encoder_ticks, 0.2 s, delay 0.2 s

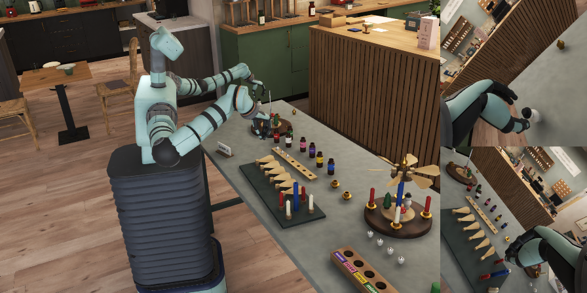R joints 2 94 31 116 127 -88 32, 412 -373 303, 0 0 -100, 91 42 0, 0, tips 12 36 104, 18 44 105, 3 41 105. L joints 40 58 5 52 69 -75 19, 571 627 85, 0 0 -100, -93 -36 0, 42, tips 13 -12 105, 18 -67 105, 3 -66 105. Torso joints 227. Base. Camera 203 -1643 928, 4 89 -45, 99 -9 -10
2075,3118,2404,3373,3494,1052,2413,0,12,36,104,18,44,105,3,41,105,2504,2711,2101,2639,2828,1199,2268,42,13,-12,105,18,-67,105,3,-66,105,227,0,0,2048

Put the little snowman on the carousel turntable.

2075,3118,2403,3373,3494,1052,2413,0,13,40,103,18,42,104,3,40,104,2490,2680,2090,2603,2795,1275,2227,34,13,-19,104,18,-63,105,3,-64,105,227,0,0,2048
